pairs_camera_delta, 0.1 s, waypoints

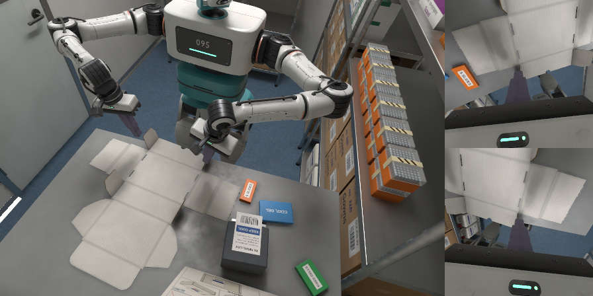R -297 -55 909, 16 57 80, -95 -14 29, 0. L -50 35 857, -18 44 88, -86 -51 8, 0. Base. Camera 786, 7 -64 -77

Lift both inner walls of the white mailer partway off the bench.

R: position x=-28 y=+5 z=-1 rotation rx=-0.9 ry=-2.8 rz=+2.0 grip=+1 | L: position x=+16 y=+20 z=-10 rotation rx=-3.2 ry=+1.4 rz=-1.1 | base forward=+0 left=+0 turn_left=+0.0
